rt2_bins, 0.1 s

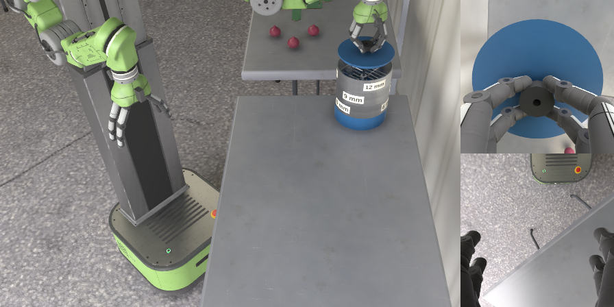R 343 -182 319, 0 0 -100, 0 100 0, 126, tips 18 -74 147, 18 74 147, -18 74 147, -18 -74 147. L 519 531 267, -1 -1 -100, -65 -76 1, 11, tips 19 13 144, 18 -14 145, -18 -15 145, -18 13 145. Base. Camera 1269 -616 1132, -57 44 -69, 68 73 -10

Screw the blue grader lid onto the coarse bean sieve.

0 128 128 128 128 128 128 0 128 128 128 128 128 128 128 128 128 128 128 128 128 128 128 129 128 130 255 128 128 128 128 128 128 128 128 128 128 128 128 128 128 128
